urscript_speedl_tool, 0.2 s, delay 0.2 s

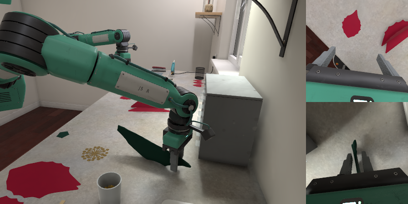R 83 394 511, 0 100 1, -53 1 -85, 25. L -169 255 1152, 0 100 0, 56 0 -83, 110. Camera 422, 1 35 94, 100 -3 0

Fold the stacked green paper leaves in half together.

speedl(in_tool([0.003, 0.000, -0.016, -0.01, 0.02, 0.00]), a=5) # right
rq_move(103) # right
speedl(in_tool([0.000, 0.000, 0.000, 0.00, 0.00, 0.00]), a=5) # left
rq_move(0) # left
